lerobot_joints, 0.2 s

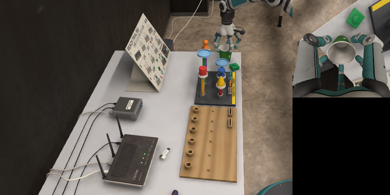R joints 55 66 55 0 59 -61, 468 -577 93, 0 0 -100, 99 11 0, 89, tips 0 -53 147, 50 -16 146, 31 43 147, -31 42 146, -50 -17 146. Torso joints 822. Base. Camera 464 1168 1087, 22 -76 -61, -97 -20 -10
{"j1.pos": 54.8, "j2.pos": 65.9, "j3.pos": 55.3, "j4.pos": 0.1, "j5.pos": 58.7, "j6.pos": -61.1, "grip.pos": 57, "thumb_x.pos": 0.0, "thumb_y.pos": -52.9, "thumb_z.pos": 146.5, "index_x.pos": 50.0, "index_y.pos": -16.1, "index_z.pos": 146.1, "middle_x.pos": 31.1, "middle_y.pos": 42.7, "middle_z.pos": 146.6, "ring_x.pos": -30.9, "ring_y.pos": 42.3, "ring_z.pos": 146.4, "little_x.pos": -50.1, "little_y.pos": -16.6, "little_z.pos": 146.2, "t1.pos": 822.4, "forward.pos": 0.0, "left.pos": 0.0, "turn_left.pos": 0.0}

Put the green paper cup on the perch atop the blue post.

{"j1.pos": 54.6, "j2.pos": 67.0, "j3.pos": 54.9, "j4.pos": -0.3, "j5.pos": 58.1, "j6.pos": -60.6, "grip.pos": 52, "thumb_x.pos": 0.0, "thumb_y.pos": -48.9, "thumb_z.pos": 146.5, "index_x.pos": 46.5, "index_y.pos": -15.1, "index_z.pos": 146.1, "middle_x.pos": 28.6, "middle_y.pos": 39.2, "middle_z.pos": 146.6, "ring_x.pos": -28.4, "ring_y.pos": 38.8, "ring_z.pos": 146.4, "little_x.pos": -46.6, "little_y.pos": -15.1, "little_z.pos": 146.2, "t1.pos": 822.5, "forward.pos": 0.0, "left.pos": 0.0, "turn_left.pos": 0.0}
